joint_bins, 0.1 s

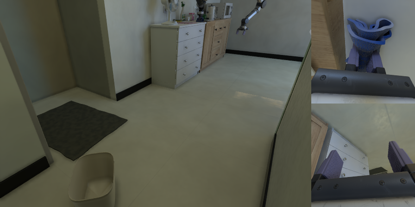R joints 4 57 -86 111 14 -38 -11, 99 -238 649, -1 29 -96, -100 -1 1, 94. L joints 52 31 -73 86 59 -84 72, 532 163 836, 0 0 -100, -34 94 0, 17. Torso joints 397. Base. Camera -1560 2279 966, 75 -47 -47, -54 -84 -1

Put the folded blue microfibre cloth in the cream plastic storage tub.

128 128 128 128 128 128 128 255 128 134 130 143 130 122 135 25 128 128 128 128
